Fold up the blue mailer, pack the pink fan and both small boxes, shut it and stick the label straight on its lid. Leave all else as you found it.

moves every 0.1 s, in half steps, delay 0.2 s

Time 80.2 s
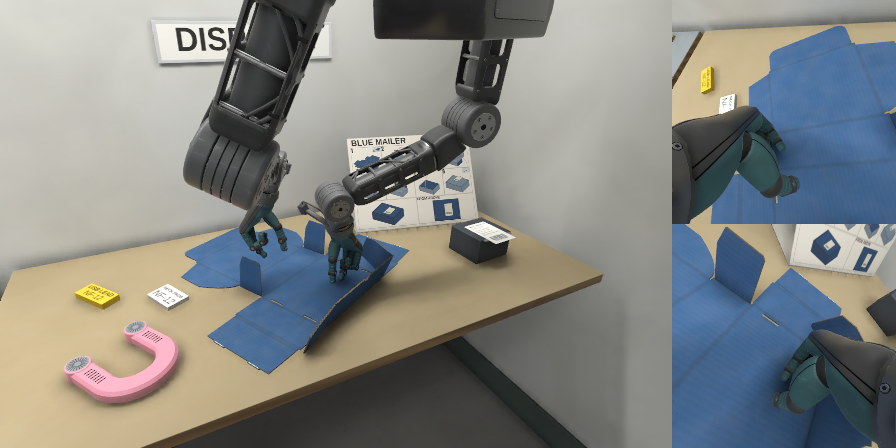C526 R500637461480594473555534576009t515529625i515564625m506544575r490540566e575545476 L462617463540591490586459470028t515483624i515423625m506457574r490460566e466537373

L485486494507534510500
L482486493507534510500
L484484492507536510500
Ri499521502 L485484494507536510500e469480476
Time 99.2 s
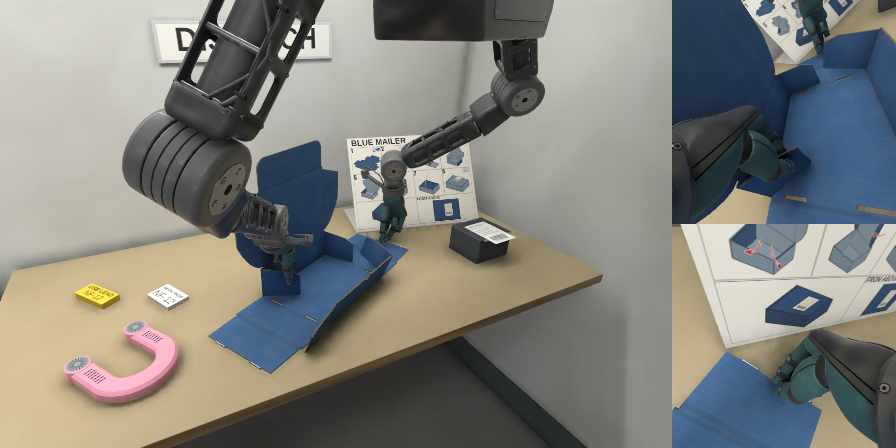C526 R535638517470586459551551570000t515543624i524555627m507551625r490541561e610531503 L474629448500600502490502400000t517459624i517448625m506455563r490457556e462531349

R490470487496498505500
R488466484494500505500
R484466479
R482466473498500501500
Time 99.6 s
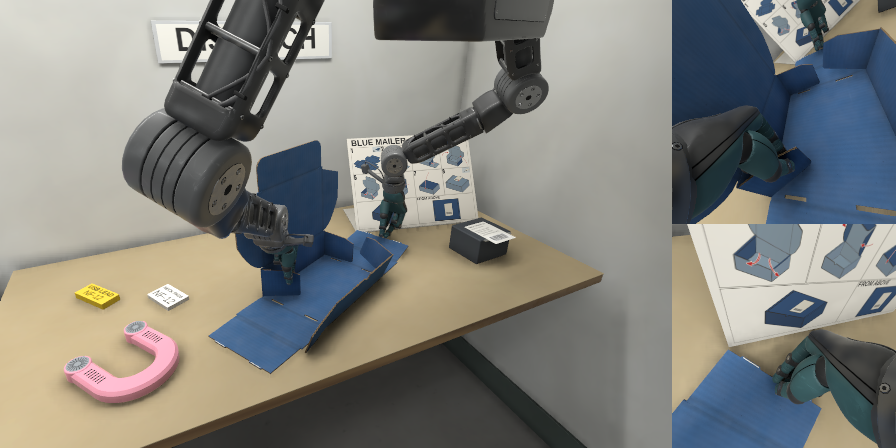C526 R534632516469585458550552569000t515543624i524556627m507551625r490541561e613529504 L474629448500600502490502400000t517459624i517448625m506455563r490457556e462531349

R477468467503498498500
R474472462508498494500
R470476457511498492500e482516489
R466482453511498492500e475520487
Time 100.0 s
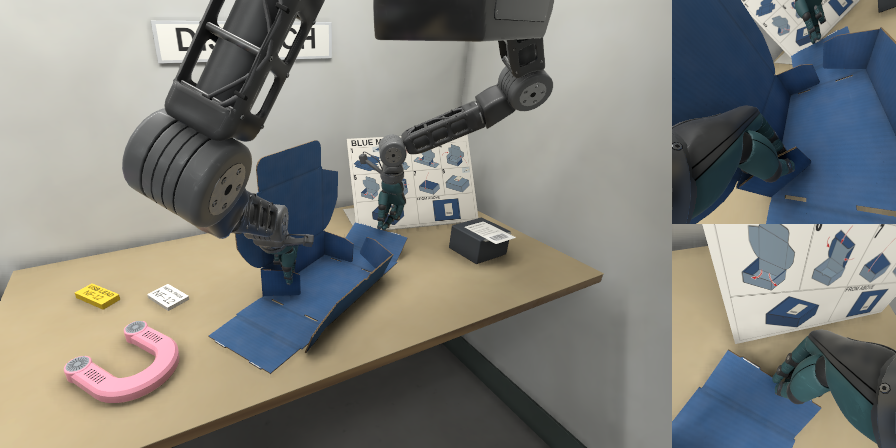C526 R532625513471587460551549570000t515543624i524556627m507551625r490541561e613529503 L474629449500600502490502400000t517459624i517448625m506455563r490457556e462531349

R468488454510498493500
R479496466505500496500
R489504483502500499500
hold
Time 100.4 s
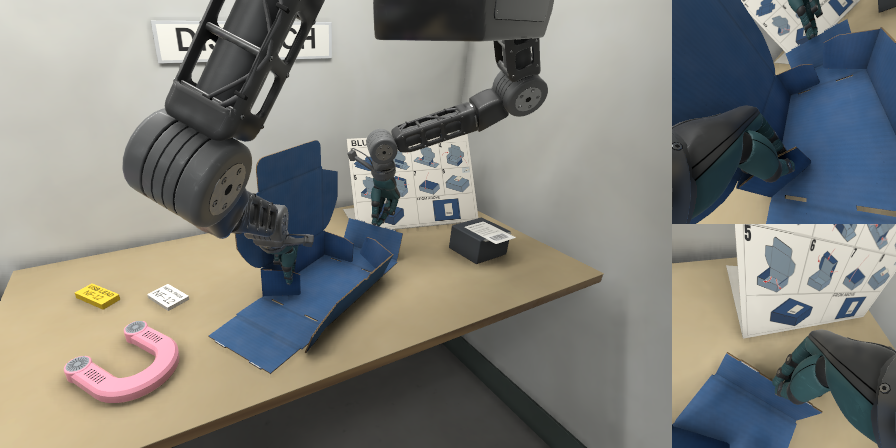C526 R527620506477592468553539575000t515542624i523550625m506551625r490541561e609532501 L474629448500600502490502400000t517459624i517448625m506455563r490457556e462531349

R498508494
R499506496
R505498504492500506500t500504499i501500500
R512492513484500509500
